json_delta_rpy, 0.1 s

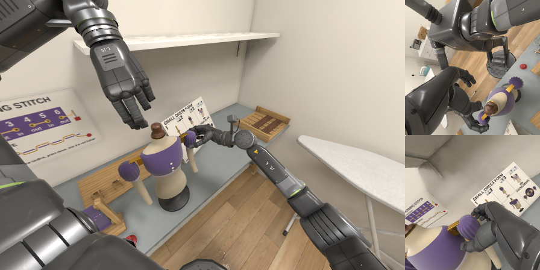R 434 263 320, -56 76 -33, 81 59 -1, 74, tips 16 2 125, 21 91 126, 4 90 126, -12 91 122, -28 93 108. L 254 295 527, 30 8 -95, 59 77 25, 46, tips 15 -16 124, 24 -78 126, 6 -77 125, -10 -40 66, -22 -39 60. Base. Camera 69 39 690, 70 33 -63, 42 -91 0

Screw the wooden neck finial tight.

{"right": {"position": {"x": 0.8, "y": -1.0, "z": 0.3}}}
